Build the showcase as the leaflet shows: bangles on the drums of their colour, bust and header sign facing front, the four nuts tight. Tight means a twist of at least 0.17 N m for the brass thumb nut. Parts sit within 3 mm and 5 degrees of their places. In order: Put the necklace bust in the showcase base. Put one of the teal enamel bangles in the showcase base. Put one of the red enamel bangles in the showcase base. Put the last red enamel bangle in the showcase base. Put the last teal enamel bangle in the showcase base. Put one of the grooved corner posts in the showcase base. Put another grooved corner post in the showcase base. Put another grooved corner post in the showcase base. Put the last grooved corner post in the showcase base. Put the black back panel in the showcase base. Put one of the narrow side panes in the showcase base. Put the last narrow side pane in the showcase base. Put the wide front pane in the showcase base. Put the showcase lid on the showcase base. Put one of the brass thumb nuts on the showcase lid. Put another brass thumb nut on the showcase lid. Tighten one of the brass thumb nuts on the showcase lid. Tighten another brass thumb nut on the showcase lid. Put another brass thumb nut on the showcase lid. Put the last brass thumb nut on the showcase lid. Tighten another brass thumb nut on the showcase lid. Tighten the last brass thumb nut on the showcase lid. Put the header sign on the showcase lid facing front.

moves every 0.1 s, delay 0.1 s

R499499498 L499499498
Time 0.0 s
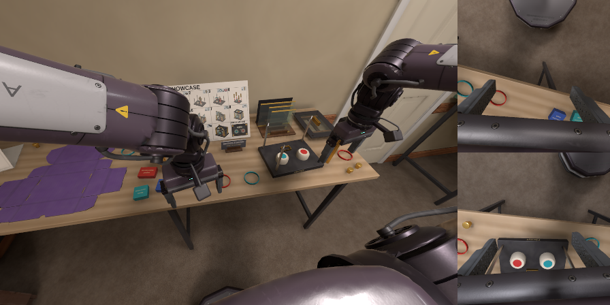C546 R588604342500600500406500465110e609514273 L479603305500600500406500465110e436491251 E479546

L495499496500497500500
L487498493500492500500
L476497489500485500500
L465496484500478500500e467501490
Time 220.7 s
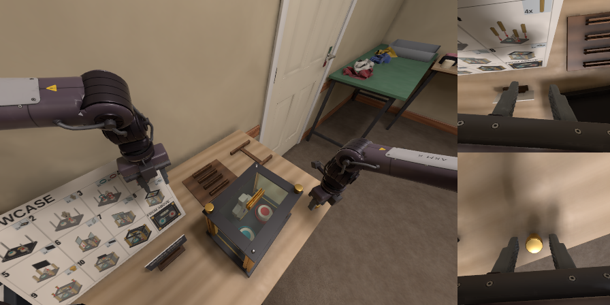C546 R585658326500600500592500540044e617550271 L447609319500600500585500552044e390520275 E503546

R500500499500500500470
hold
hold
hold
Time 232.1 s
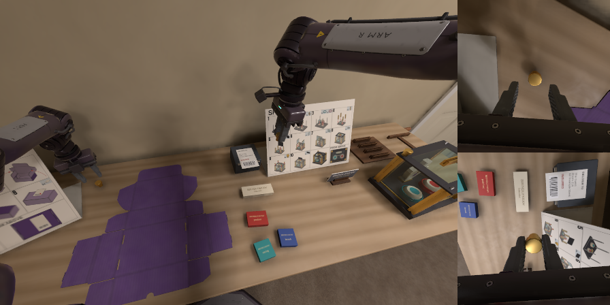C546 R542595355500600500480500598023e576514288 L359647353500600499585500552044e392555288 E503546

hold
L502498498
R501500498
L502503498501503500500
L503511498501507500500
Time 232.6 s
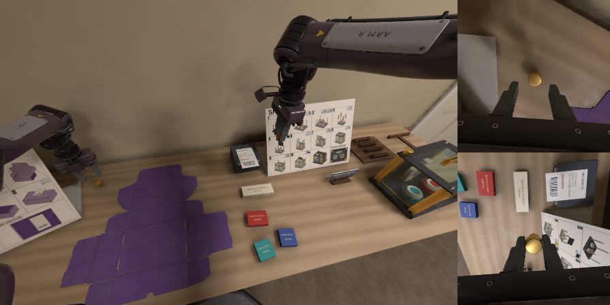C546 R542595355500600500480500598023e576514287 L359647353500600500586500551044e392554288 E503546

L502519498500507500500
L502523498
L502520498
L502512498
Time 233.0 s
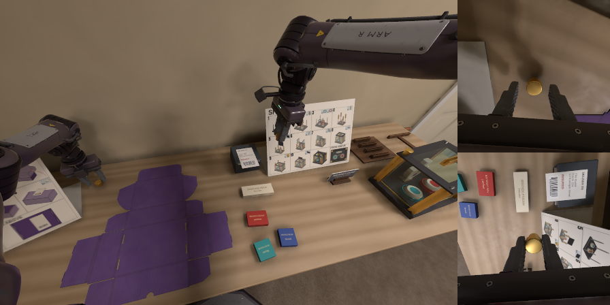C546 R542595356500600500480500598023e576514287 L360656353500600500589500545044e393559290 E503546

L502505497
hold
hold
hold
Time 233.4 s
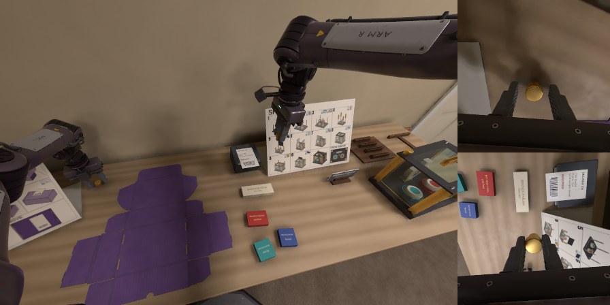C546 R542595355500600500480500598023e576514287 L360659353500600500589500545044e394561290 E503546

L502498498500500500470
L502499498
hold
hold
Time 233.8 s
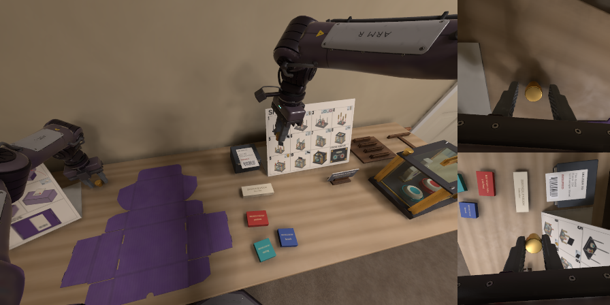C546 R542595355500600500480500598023e576514287 L360659353501600500589500545044e395562290 E503546

hold
hold
hold
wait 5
L503497496
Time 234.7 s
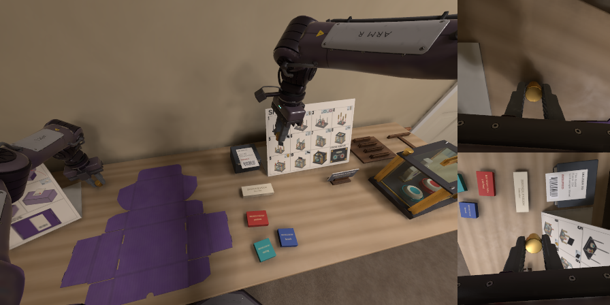C546 R542595355500600500480500598023e576514287 L360659353500600500589500545023e395562290 E503546

hold
L503497497
hold
hold
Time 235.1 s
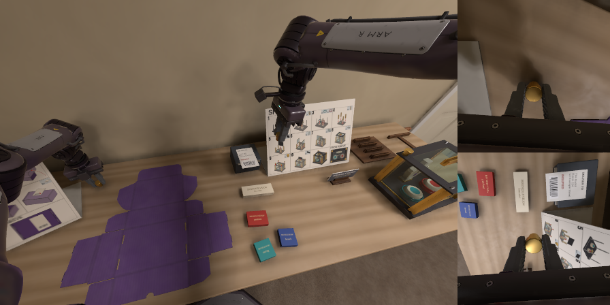C546 R542595355500600500480500598023e576514287 L360658353500600500589500545023e394561290 E503546

L501497497
L502488497500497501500
L505477496500493501500
L517468492500486500500
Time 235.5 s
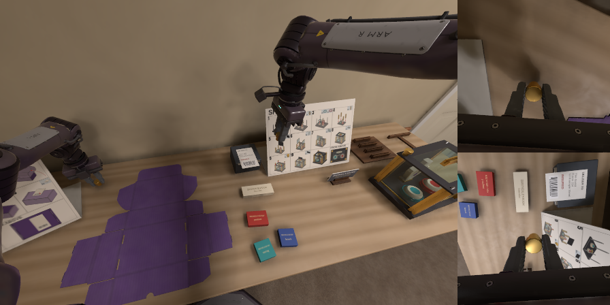C546 R542595355500600500480500598023e576514287 L360655353500600500588500548023e393559289 E503546

L529463488500480499500
L542466485500475500500
L551474482500472500500
L557481481500471500500e489493483
